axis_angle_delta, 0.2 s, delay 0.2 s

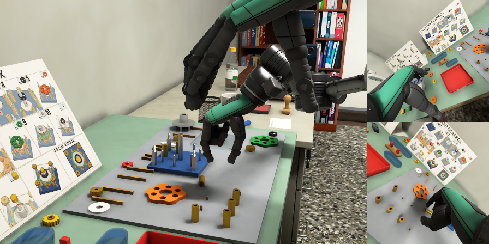R 499 -79 94, 2 0 -100, 100 9 2, 15, tips 15 26 124, 15 68 126, 6 43 74, -10 40 66, -21 39 59. L 423 292 307, 0 0 -100, -100 0 0, 96, tips 15 12 123, 21 -106 124, 4 -106 125, -13 -107 122, -28 -104 102. Base. Camera 401 732 408, 21 -94 -28, -98 -22 1

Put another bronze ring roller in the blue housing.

right position: -3.6 3.5 -2.3; rotation: 0.34 0.77 0.55 0.9; gripper: 1.5; thumb: 0.0 0.0 0.0; index: 0.0 0.0 0.0; middle: 0.0 0.0 0.0; little: 0.0 0.0 0.0
left position: 0.0 0.0 0.0
base: 0.0 0.0 0.0
